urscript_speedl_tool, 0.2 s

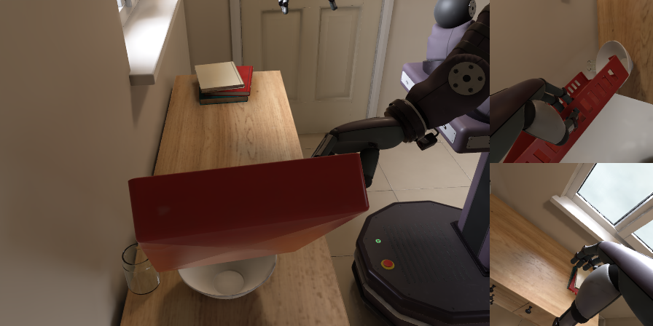R 168 337 1230, 0 100 0, -100 0 -4, 114, tips 15 -24 137, 21 109 141, 4 109 141, -13 110 136, -28 111 118. L 112 416 477, -40 63 -67, 87 4 -48, 0, tips 21 -56 130, 25 -71 143, 4 -57 144, -13 -52 137, -27 -53 122. Camera 694, -2 57 82, 100 3 0

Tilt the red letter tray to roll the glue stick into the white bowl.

speedl(in_tool([0.000, 0.000, 0.000, 0.00, 0.00, 0.00]), a=5) # right
rq_move(0) # right
set_thumb([0.000, 0.000, 0.000]) # right
set_index([0.000, 0.000, 0.000]) # right
set_middle([0.000, 0.000, 0.000]) # right
set_ring([0.000, 0.000, 0.000]) # right
set_little([0.000, 0.000, 0.000]) # right
speedl(in_tool([-0.047, -0.064, -0.012, 0.02, -0.38, 0.58]), a=5) # left
rq_move(255) # left
set_thumb([0.000, 0.000, 0.000]) # left
set_index([0.000, 0.000, 0.000]) # left
set_middle([0.000, 0.000, 0.000]) # left
set_ring([0.000, 0.000, 0.000]) # left
set_little([0.000, 0.000, 0.000]) # left
